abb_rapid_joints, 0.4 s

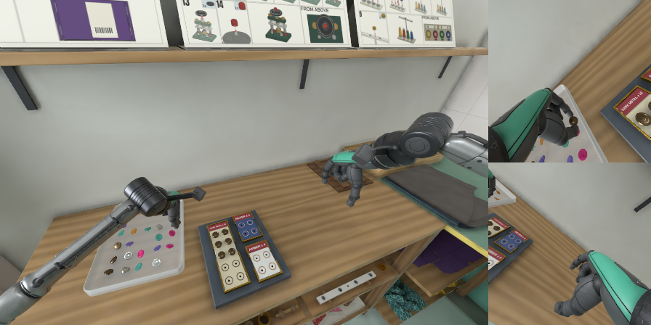R joints 52 76 -36 119 72 -69 23, 491 -288 201, 0 -1 -100, 97 26 0, 49, tips 15 3 125, 15 91 125, 6 43 74, -10 40 66, -22 39 60. L joints 44 35 -44 105 23 -82 50, 556 147 58, 0 0 -100, -100 -8 0, 8, tips 15 -30 124, 15 -62 126, 7 -44 72, -9 -40 64, -21 -39 58. Torso joints 248. Base. Head -6 26. Camera 146 -10 521, 83 -9 -54, -10 -99 1
T_ROB_R: MoveAbsJ [52.3,76.2,-36.4,119.0,71.7,-69.3,23.4], vmax, fine, tool0;
T_ROB_R: g_MoveTo 49.3;
T_ROB_R: Set_thumb [15.3,2.8,124.6];
T_ROB_R: Set_index [14.9,90.8,125.1];
T_ROB_R: Set_middle [6.3,43.4,73.9];
T_ROB_R: Set_ring [-9.8,40.0,66.1];
T_ROB_R: Set_little [-21.6,38.7,59.8];
T_ROB_L: MoveAbsJ [44.2,34.9,-44.5,104.7,22.8,-81.8,49.5], vmax, fine, tool0;
T_ROB_L: g_MoveTo 7.9;
T_ROB_L: Set_thumb [15.1,-29.8,124.4];
T_ROB_L: Set_index [15.3,-61.9,125.6];
T_ROB_L: Set_middle [6.5,-43.6,72.0];
T_ROB_L: Set_ring [-9.4,-40.1,64.1];
T_ROB_L: Set_little [-21.3,-39.1,57.8];
Set_torso [248.4];
Set_base [0.0,0.0,0.0];
Set_head [-6.0,26.1];

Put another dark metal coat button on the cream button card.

T_ROB_R: g_MoveTo 49.6;
T_ROB_R: Set_thumb [15.3,2.7,124.6];
T_ROB_R: Set_index [14.9,91.2,125.0];
T_ROB_R: Set_middle [6.3,43.5,73.3];
T_ROB_R: Set_ring [-9.8,40.4,65.5];
T_ROB_R: Set_little [-21.2,39.2,59.5];
T_ROB_L: MoveAbsJ [42.5,34.2,-50.6,118.3,23.4,-85.3,48.1], vmax, fine, tool0;
T_ROB_L: g_MoveTo 5.2;
T_ROB_L: Set_thumb [15.1,-31.6,123.6];
T_ROB_L: Set_index [15.1,-60.0,124.7];
T_ROB_L: Set_middle [6.4,-43.4,72.4];
T_ROB_L: Set_ring [-9.5,-40.2,64.0];
T_ROB_L: Set_little [-21.1,-39.1,57.7];
Set_base [0.0,0.1,0.0];
